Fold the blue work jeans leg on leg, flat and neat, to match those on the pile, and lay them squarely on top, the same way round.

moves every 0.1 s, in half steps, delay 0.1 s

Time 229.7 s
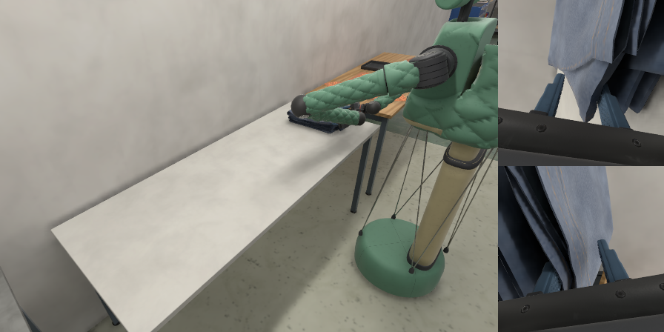C534 R648715731423534554475406524045e795653755 L622715703442534574525594476044e560645597

R502492496 L502494496
R502494494 L502494494
R505496492 L505494492
R509496491 L507496490
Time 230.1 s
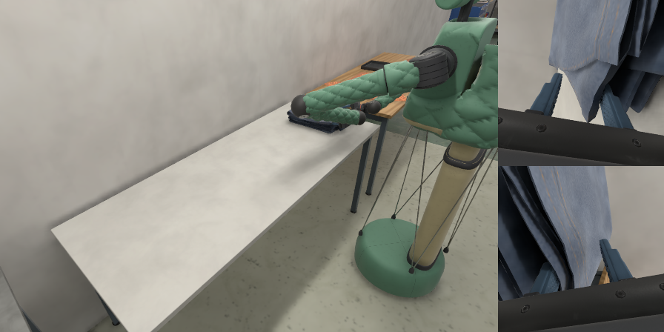C534 R648715730423534554475406524050e795653755 L623714703442534574525594476050e560645597

R511496489500500500503 L509496489502500500503
R511496487 L511496487
R513496485502500500505 L513496485500500500504
R515496485 L515496485e504502506
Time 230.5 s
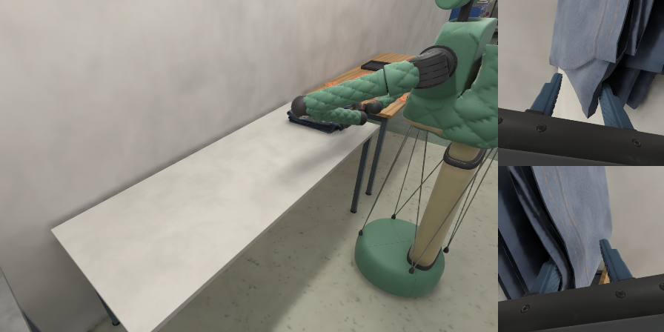C534 R650714729423534554475406524054e797653755 L624714701442534574525594477054e560646597

R515496485500500500500 L515498483e506502506
R515496485 L515498483
R515496483 L515498483
R515498481e500498502 L515498483
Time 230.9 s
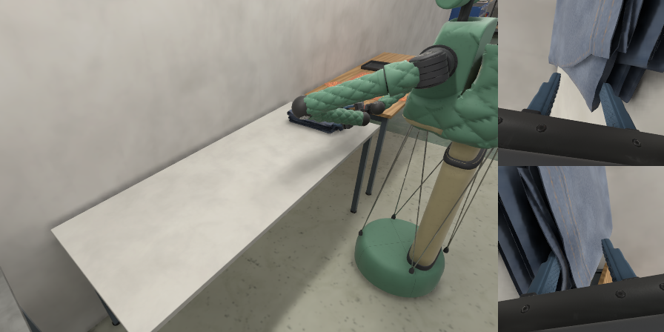C534 R653714726423534554475406524055e799652754 L628714698442534574525594476054e561647597

R513498481 L515496483
R513496483 L515496483
R517498483 L517498483
R519498481 L519498481e506506506
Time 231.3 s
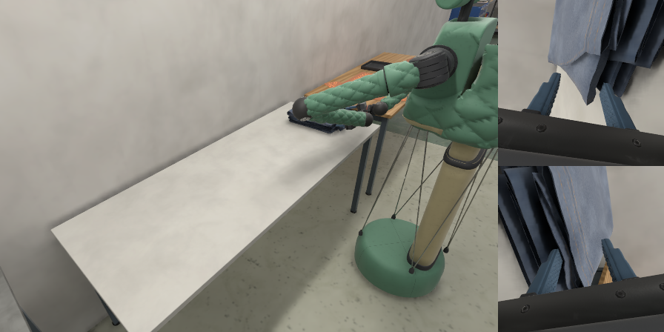C534 R656714723423534554475406524055e800652754 L631714695442534574525594476054e561649597

R519498479 L519496479e505504508
R519496479 L519496479
R519496479 L519498479
R520498477 L522498477
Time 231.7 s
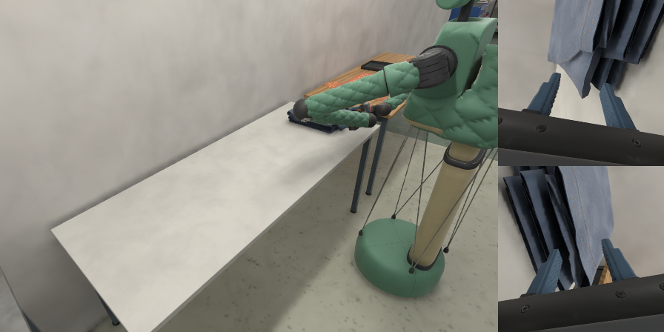C534 R661714719423534554475406524055e802653753 L635714692442534574525594476054e562651597

R520498477 L520498477
R513496485 L513498485
hold
R500498498
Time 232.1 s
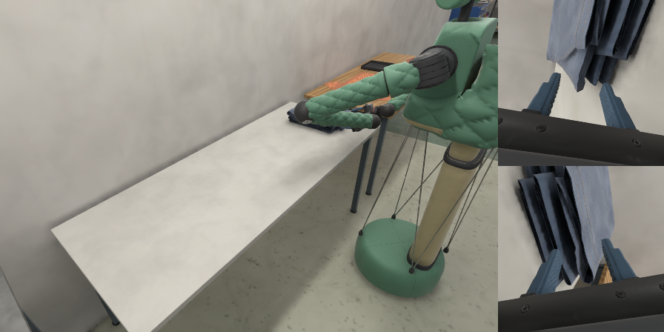C534 R664714715423534554475406524055e805653752 L639714688442534574525594476054e564653597

hold
hold
hold
hold
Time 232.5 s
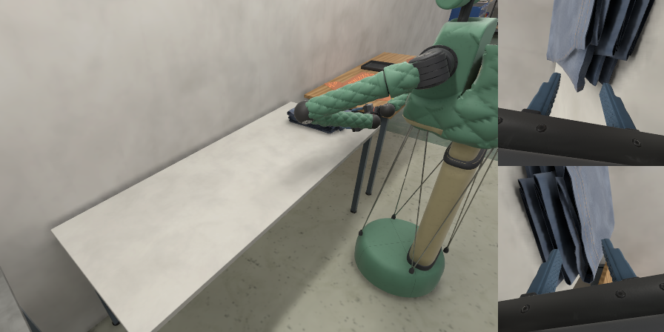C534 R664714715423534554475406524055e805653752 L639714688442534574525594476054e564653597

R498496496
hold
L500498498
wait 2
R502486498498500496504 L500486496498500498505
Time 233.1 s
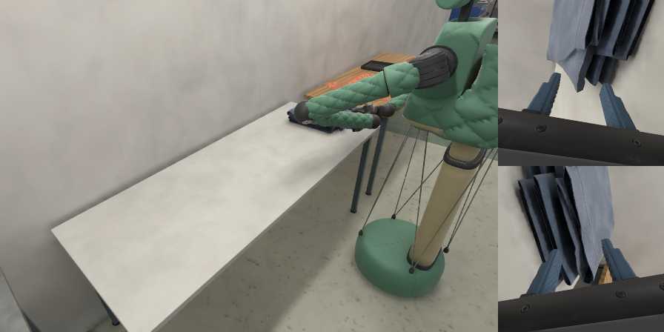C534 R664714715423534554475406524055e804653752 L639714688442534574525594476054e564653597

R504474500494500494508 L498474494494500496509e490480499
R504466502493500491500 L496466494493500491500e484472495
R504462502491500491505 L496464494491500489505e483472491
R504458504491500489500 L494460494491500489500e483472489
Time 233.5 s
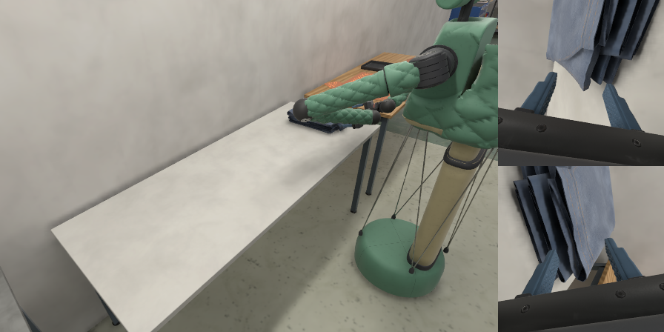C534 R665709716425540552471408528068e805650753 L638709687444540572529592472069e562650597

R504456504491500489506 L494456494491500489505e481470489
R504454506489500487500 L494454494489500489500e481468487
R503452508487500487506 L494454494489500487506e481466487
R503448508487500487500 L494450494489500487500
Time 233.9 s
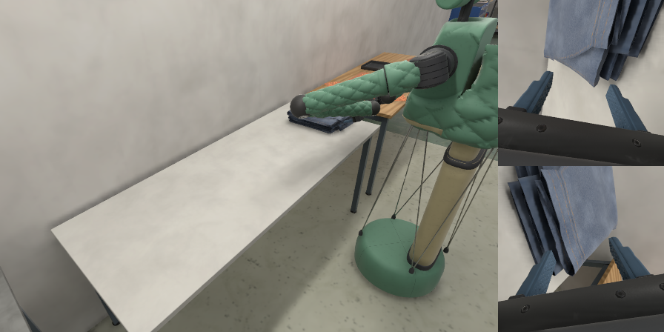C534 R666700718428550548463414535080e807642756 L637700687447550569537586465080e558644594

R506448506487500487506 L494450494487500487506
R505446508487500485500 L492446493487500485500
R503444510487500485504e497450518 L492444493487500485504e481458485
R501446512487500485500 L492446495487500485500e483454491
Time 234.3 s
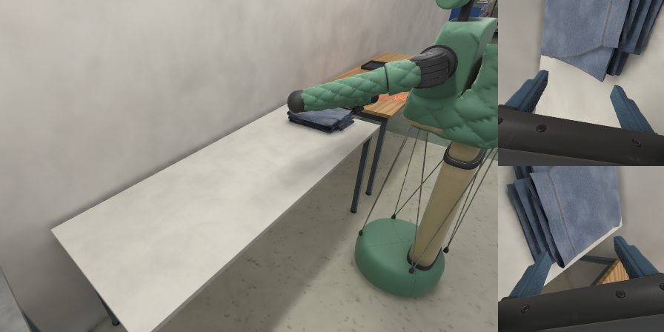C534 R667689720434562543454422543090e809633759 L636690686453562563545578457090e554637590

R501444514487500485503 L490444497487500485503
R501444516487500485500 L490444497485500485500
R501444516487500485500 L488444499487500487503
R501442514487500487500 L486444501487500487500
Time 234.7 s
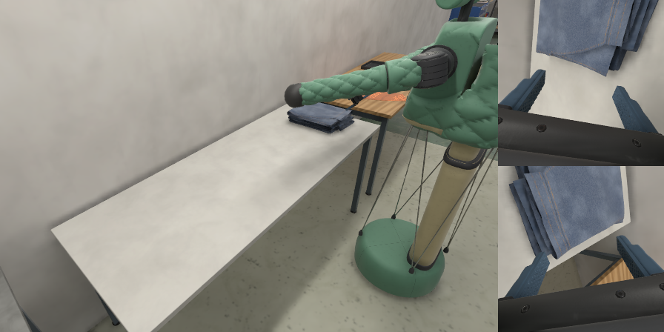C534 R667678724442573536447432550093e809622761 L634678686461573556553568450096e550627588

R499442516487500485505 L484442503487500485500
R497446520487500485500 L484446503487500485500e487454487
R494446522487500487503 L482446505487500487505
R494446524487500487500 L479446509487500487500
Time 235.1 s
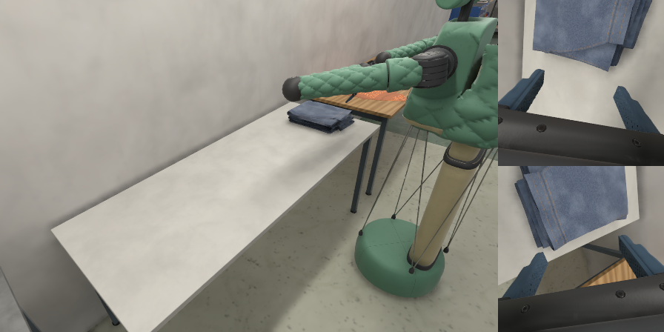C534 R667667728450582528440443556101e809614763 L630667687469581549560557444101e547618585

R494448524487500485500 L479448511487500485500
R492450524487500487500 L479452509489500487500
R490452523489500487504 L479452509489500487505
R490454523489500487500e475478512 L479454511489500487500
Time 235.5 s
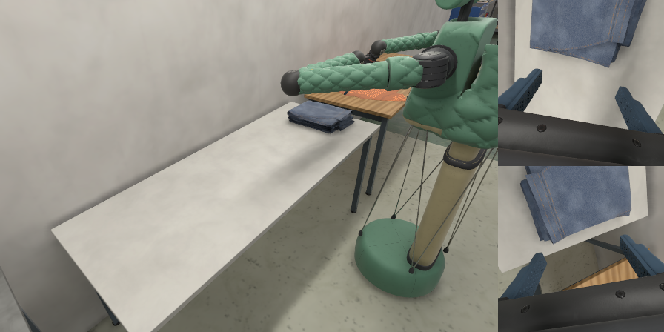C534 R665656734458589520435455561105e807609765 L626657689477588541565545439106e545610583

R490456521489500489500 L477454510489500489500
R490458521491500489500 L479458511491500489500
R492460522491500489504 L481460511491500489503
R493462520493500489500 L481464509491500491500
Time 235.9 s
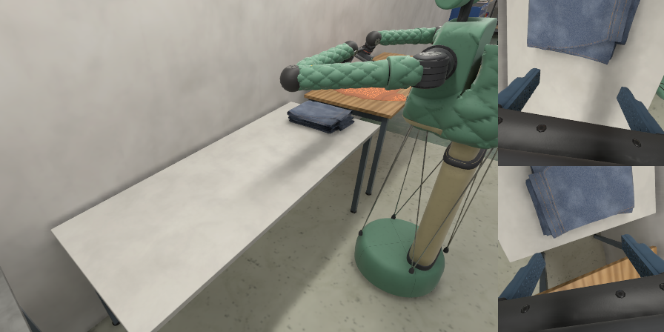C534 R663648739466593513431466564109e803604767 L621648692485593534568534435109e544605581

R493468518493500491500 L483468509493500491500
R493470516492500493500 L485470509493500491500
R493474514494500494500 L488474505494500494500
R497484508 L492484501
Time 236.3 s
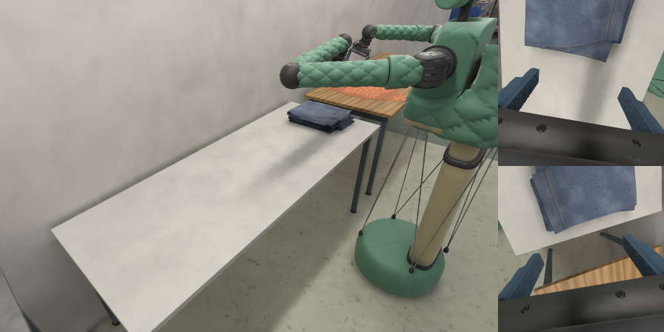C534 R661641744472596507429474566109e800602768 L617641695491596527570525433108e544601582

hold
R500496496 L500496496500500500500
R500496496
hold
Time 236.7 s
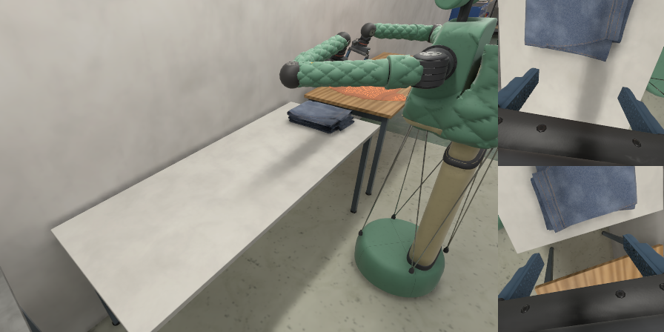C534 R661640745473596507429475566109e798602768 L617640695492596527570525433108e544601582

hold
hold
hold
hold
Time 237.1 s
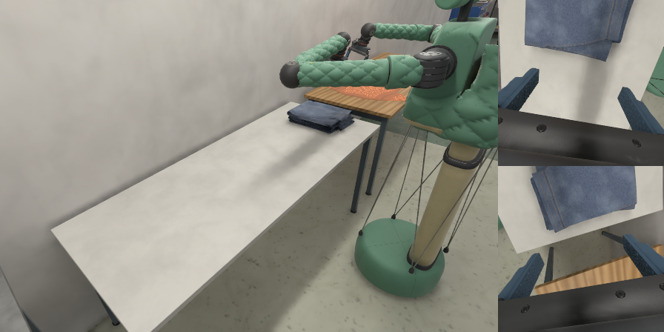C534 R661640745473596507429475566109e798602768 L617640695492596527570525433108e544601582

hold
hold
hold
hold
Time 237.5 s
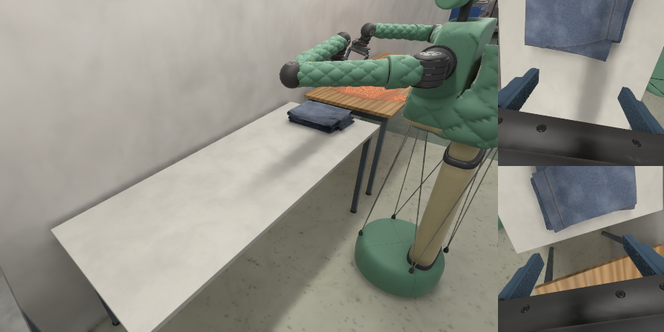C534 R661640745473596507429475566109e798602768 L617640695492596527570525433108e544601582

done
